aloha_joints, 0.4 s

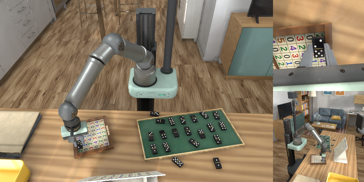R joints 28 44 0 77 0 60 -48, 585 -295 56, 0 0 -100, 34 -94 0, 24. Torso joints 410. Base. Camera 1161 41 912, -75 -7 -66, -7 100 -3
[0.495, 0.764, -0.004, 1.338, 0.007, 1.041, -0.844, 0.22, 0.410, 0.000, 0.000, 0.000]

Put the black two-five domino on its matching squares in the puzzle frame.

[0.499, 0.774, -0.003, 1.329, 0.006, 1.040, -0.855, 0.14, 0.410, 0.000, 0.000, 0.000]
